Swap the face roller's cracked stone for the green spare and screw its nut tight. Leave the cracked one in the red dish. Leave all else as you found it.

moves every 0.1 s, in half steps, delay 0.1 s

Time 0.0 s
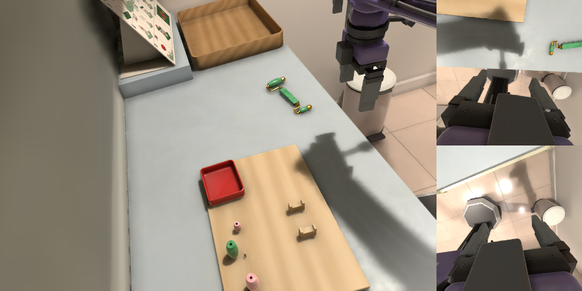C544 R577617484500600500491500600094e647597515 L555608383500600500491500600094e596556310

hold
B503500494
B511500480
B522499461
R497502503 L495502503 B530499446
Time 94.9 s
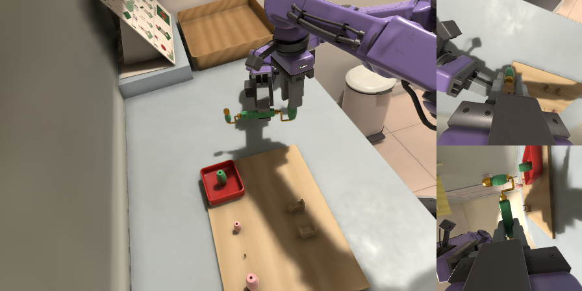C544 R507618388493502400500600502019e579623491 L523612389500600499550500413026e562556316

L501500498500364500500
L501500498501370498500
L500500500500406500500
hold
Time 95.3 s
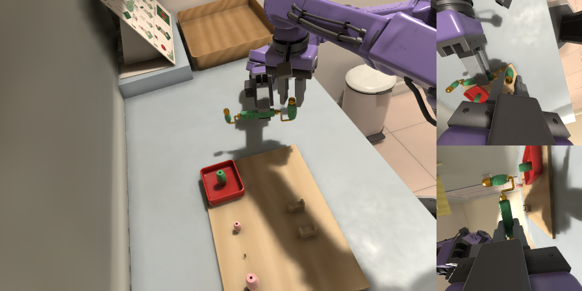C544 R507618388493502400500600502019e579623491 L523612389501600500596499471026e563555316

L502500501500482500500
hold
hold
hold
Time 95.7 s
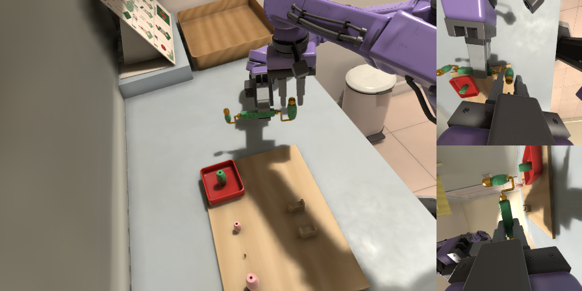C544 R507618388493502400500600502019e579623491 L523612389500600500599500485026e563555316

L500498500500544500474
L500498500500588500500e500500500
L500498500500622500500
L500500500502634501500
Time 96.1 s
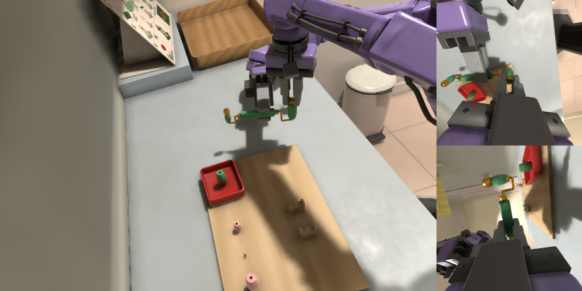C544 R507618388493502400500600502019e579623491 L523612389501600500586499449015e563555316

L500500500502638501500
L498500499500638500500
L498500499499638502500
L500500500499638502500
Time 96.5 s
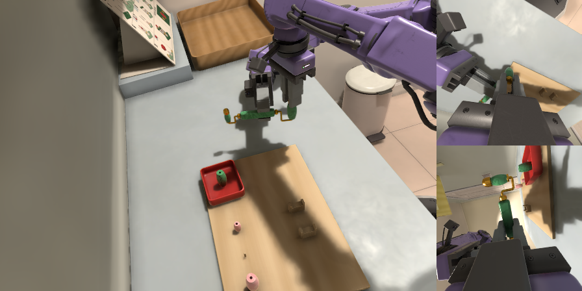C544 R506618388493501400501600501019e579623491 L523612389500600500525500403015e562557315

L500500500500638500500
L500500500500638500500
L500500500500638500500
L500500500499638502500
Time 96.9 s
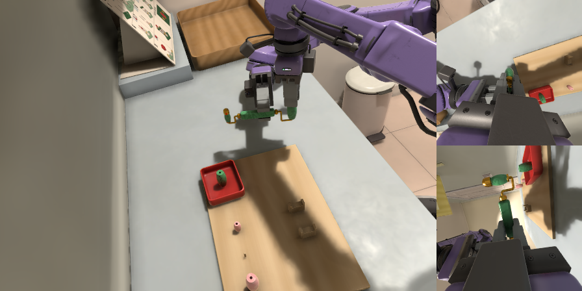C544 R506618388493501400501600501019e579623491 L523612389500600500449500414015e561558314

L500500500499638502500
L500500500499638502500
L500500500500638500500
L500500500500638500500
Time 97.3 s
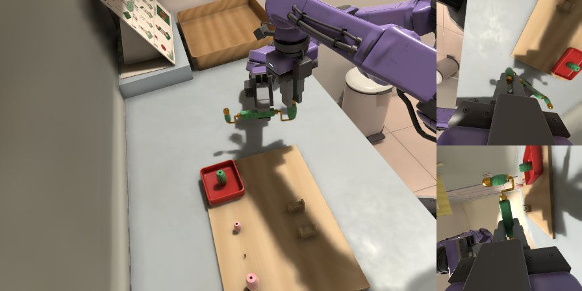C544 R507618388493501400500600501019e579623491 L523612389499600501403499475015e560559314

L500500500499638502500
L500500500499634502500
L500500500499616502500
L500498500499596502500
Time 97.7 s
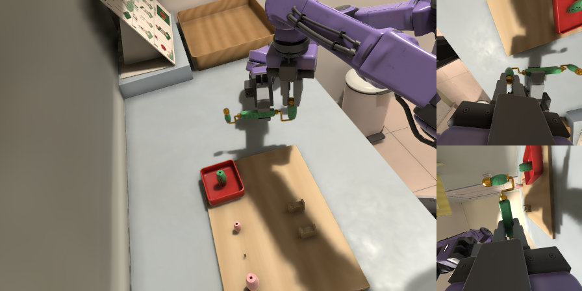C544 R507618388493501400500600501019e579623491 L523612389499600501412499548015e560560313

L500498500500580500500
L502500501500574500500
L502500501500572500500
L500500500500568500500
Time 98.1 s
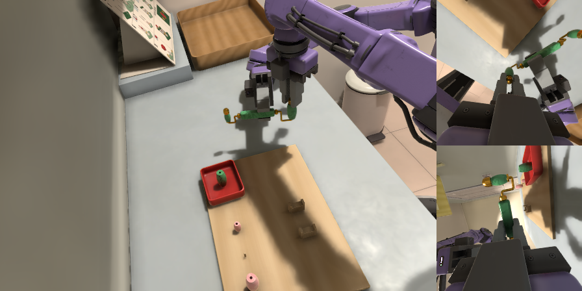C544 R506618388492502400500600502019e579623491 L523612389500600501442499581014e559560313

L500500500500548500500
L500500500500528500500
hold
hold
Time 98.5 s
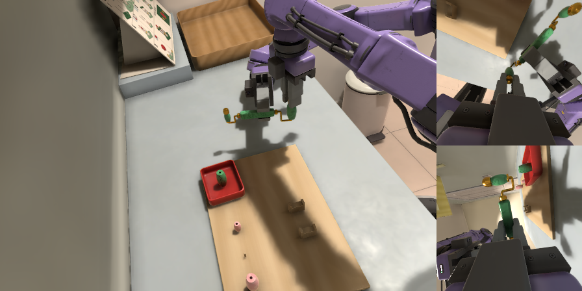C544 R506618388491502400500600502019e579623492 L523612389500600501459499591014e559560313

hold
L500500500500502500536
hold
hold
hold
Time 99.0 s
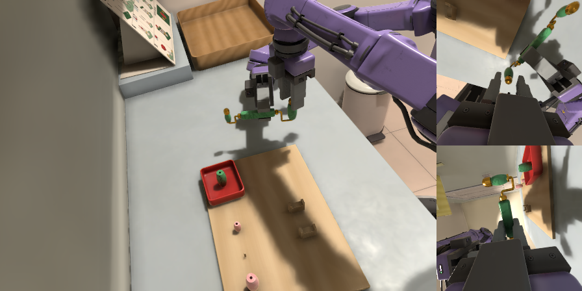C544 R507618388493502400500600502019e579623491 L523612389500600501459499591050e559560313

L502496501
L502484501
L500466500
L501446498
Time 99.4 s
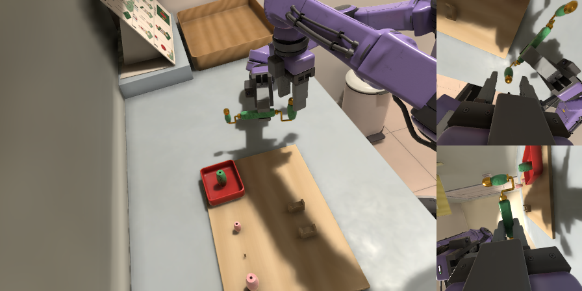C544 R507618388493502400500600502019e579623491 L523610389500600501460499592050e560560314

R502498501 L501432498
R505500507505494507500 L503434500
R511502515510484513500 L501446498
R518504525518474525500 L501468498
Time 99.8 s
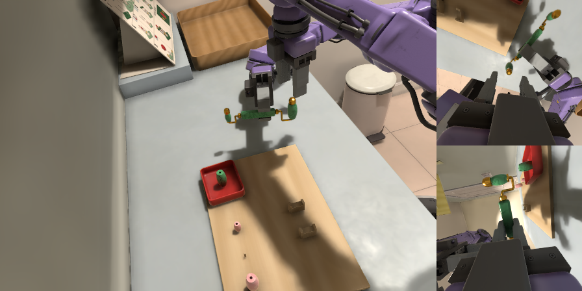C544 R507618389496504400497600504019e579622491 L523600389500600501460499592050e562556315

R524508533524464533500
R527508539527458539500 L500496500
R529510543530454541500 L500498500
R528510547532454543500
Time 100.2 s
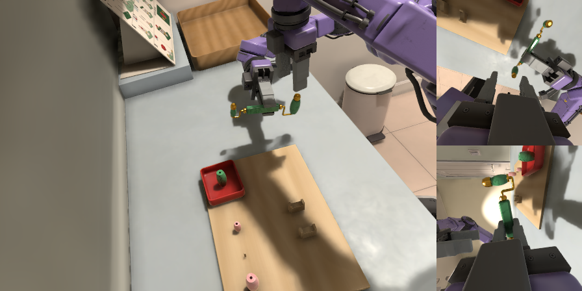C544 R511619395515519403475596514019e576617489 L523598389500600501460499592050e563555316

R527510549531454544500
R527510549531452544500
R527510549532452543500e484466479
R526510550534452544500e484462481
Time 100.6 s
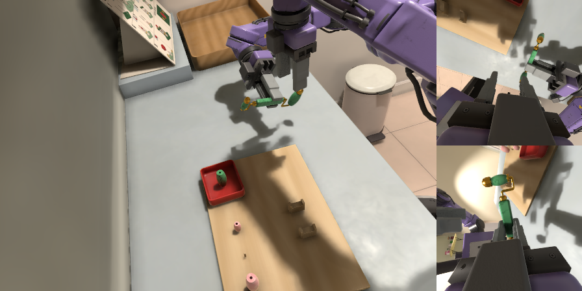C544 R516621403532541414448583520019e573610486 L523598389500600501460499592050e563555316

R524512552534454544500 Le506496502
R521510552531454544500
R521508552532452543500
R521508552532452543500
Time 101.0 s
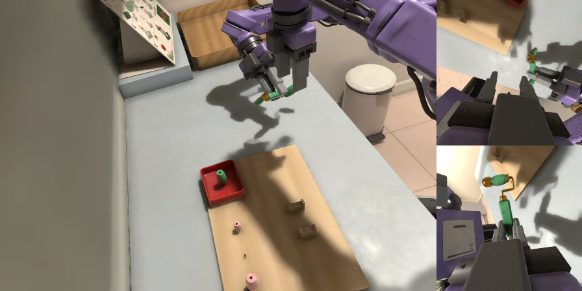C544 R520623412539564433424563516019e572604485 L523598389500600501460499592050e564555316

R519510552532452543500e502474501
R517510554532454543500
R517508554531454544500
R516506555531454544500
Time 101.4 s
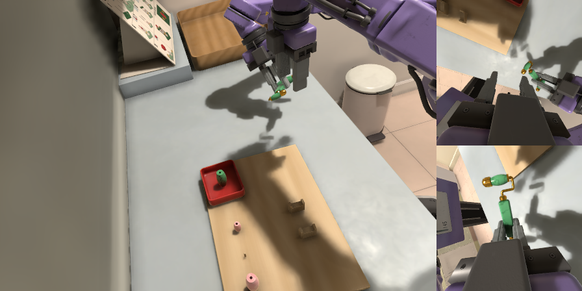C544 R523625420535583457408540503019e573600486 L523598389500600501460499592050e564554316

R514504554532454543500
R513504553532454543500
R511504552532454543500
R510502550530454541500e522508529
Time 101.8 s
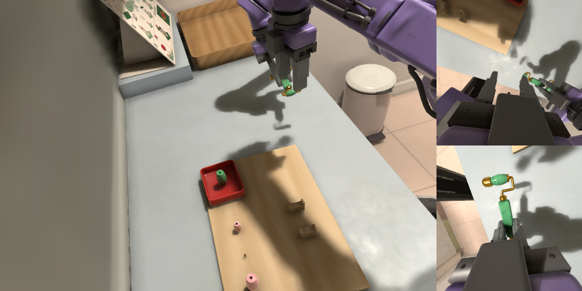C544 R525626429520596481403517482019e576597490 L523598389500600501460499592050e564554316

R510500547527458539500
R507500538524466531500
R505500528519474524500
R503500515
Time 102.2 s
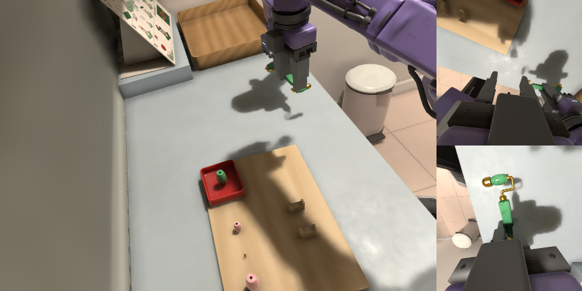C544 R526626436503600498407502463019e579599495 L523598389500600501460499592050e564555316

R502500507505492507500
hold
hold
hold
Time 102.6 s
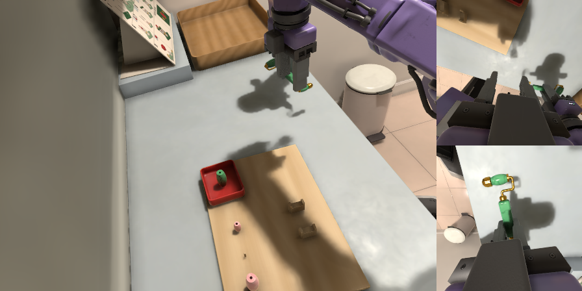C544 R526626437500600500408500460019e580599495 L523598389500600501460499592050e564555316

R496516499
R494536498501500498500
R490564497503500497500
R490578497504502495500e492550491
R491578498
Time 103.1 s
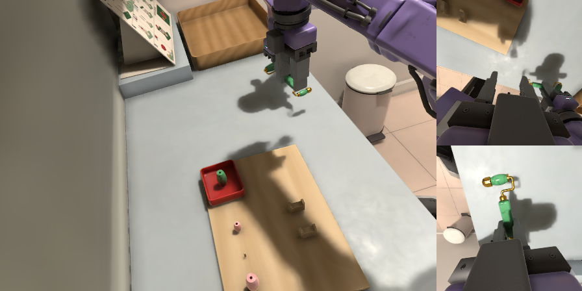C544 R525633437501600501408501460019e579604495 L523598389500600501460499592050e564554316

R496566499
R500548500
R503532500
hold
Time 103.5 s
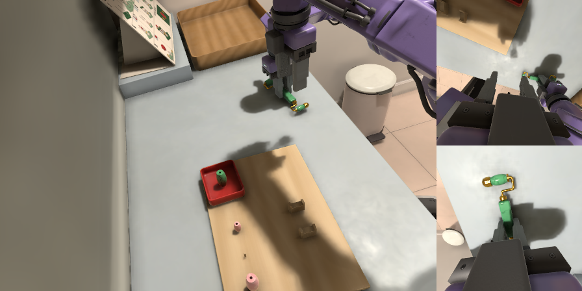C544 R524644437502600502408503461019e579611494 L523598389500600501460499592050e563554316

hold
R500502500
hold
hold
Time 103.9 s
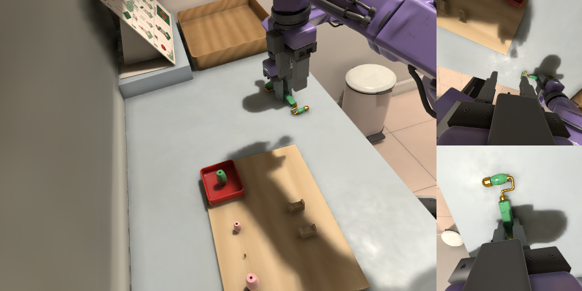C544 R524645437502600501408503461019e579611494 L523598389500600501460499592050e563554316

R500500500
R500502500503500500533
hold
hold
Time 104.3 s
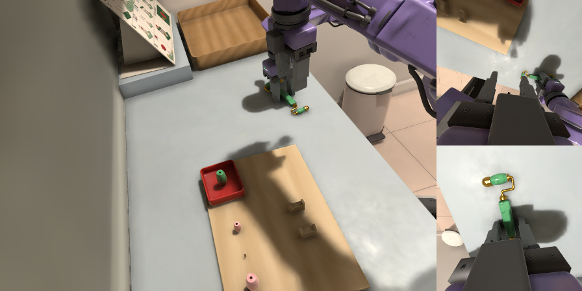C544 R525645437502600502408503461052e579611494 L523598389500600501460499592050e563554316

hold
R498498499
R498478499
R503454500
R516422503e502452507
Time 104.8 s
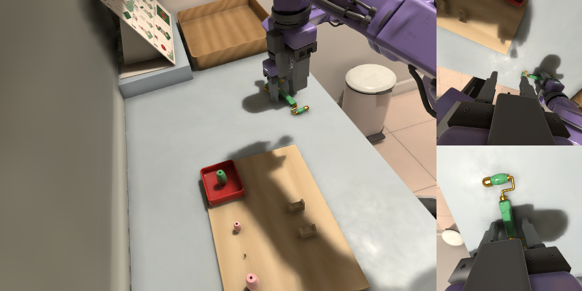C544 R524644437503600502408503461052e579609494 L523598389500600501460499592050e563554316

R535404508
R564400515
R583410520
R583430520
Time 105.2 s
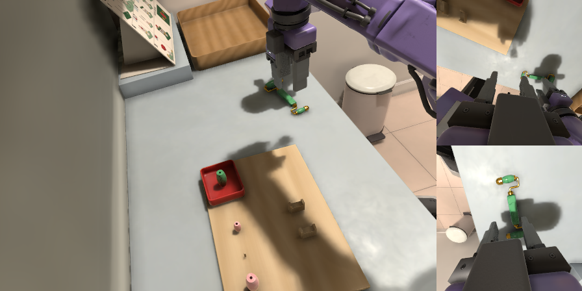C544 R531629438502600502408503461052e583598498 L523598389500600501460499592050e563554316

R568450516498500499500
R542470509
hold
hold
